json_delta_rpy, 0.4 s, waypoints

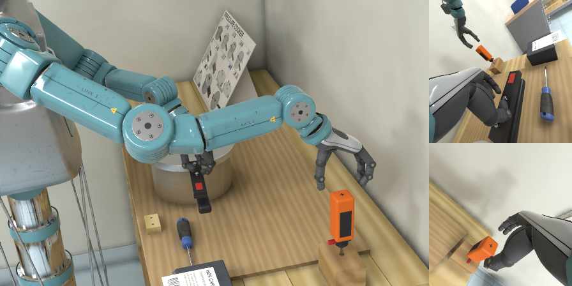R 626 -445 260, 0 0 -100, 99 -12 0, 72, tips 15 3 124, 21 90 126, 4 90 125. L 410 -126 164, 2 -9 -100, -55 83 -9, 9, tips 18 -30 106, 18 -64 108, 6 -43 74. Base. Camera 34 -1503 994, 26 85 -46, 94 -33 -7

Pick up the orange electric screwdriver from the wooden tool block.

{"right": {"position": {"x": 0.1, "y": 1.1, "z": -54.9}, "rotation": {"roll": 0.0, "pitch": 0.0, "yaw": 0.5}, "thumb": {"thumb_x": 0.1, "thumb_y": 0.7, "thumb_z": 0.0}, "index": {"index_x": 0.0, "index_y": 0.2, "index_z": 0.0}, "middle": {"middle_x": 0.0, "middle_y": 0.2, "middle_z": 0.0}}, "left": {"position": {"x": 1.6, "y": 5.9, "z": 29.3}, "rotation": {"roll": 0.0, "pitch": 0.0, "yaw": -0.5}, "grip": 0.12, "thumb": {"thumb_x": 0.0, "thumb_y": 3.0, "thumb_z": 0.0}, "index": {"index_x": 0.0, "index_y": -3.0, "index_z": 0.0}, "middle": {"middle_x": -0.1, "middle_y": -0.1, "middle_z": 0.4}}}
